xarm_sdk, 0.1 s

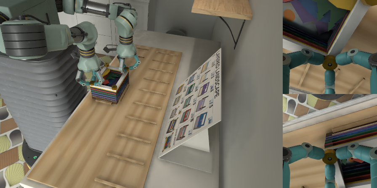R 376 -96 917, 0 0 -100, 73 68 0, 23, tips 0 -19 132, 17 10 132, -17 10 132. L 484 57 916, 0 0 -100, -82 57 0, 23, tips 0 19 132, 17 -10 133, -17 -10 132. Base. Camera 770 -735 1499, -19 73 -66, 96 28 3
right.set_servo_cartesian([376.1, -96.0, 916.5, -180.0, 0.1, 133.1])
right.set_gripper_position(136)
right.move_thumb(0.0, -18.7, 132.1)
right.move_index(17.0, 9.8, 132.4)
right.move_middle(-16.9, 10.1, 132.4)
left.set_servo_cartesian([483.6, 56.6, 916.3, 179.8, -0.1, -124.7])
left.set_gripper_position(136)
left.move_thumb(0.0, 19.3, 132.1)
left.move_index(16.9, -9.7, 132.9)
left.move_middle(-16.8, -9.7, 132.3)
base.move(0.0, 0.0, 0.0)

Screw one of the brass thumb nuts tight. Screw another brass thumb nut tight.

right.set_servo_cartesian([376.4, -95.7, 916.4, -180.0, 0.1, 120.6])
right.set_gripper_position(118)
right.move_thumb(0.0, -20.7, 132.1)
right.move_index(17.0, 9.8, 133.4)
right.move_middle(-12.9, 7.1, 132.4)
left.set_servo_cartesian([483.9, 56.8, 915.1, 180.3, 0.0, -136.7])
left.set_gripper_position(119)
left.move_thumb(0.0, 21.3, 132.1)
left.move_index(16.9, -9.7, 131.9)
left.move_middle(-12.8, -7.7, 132.3)
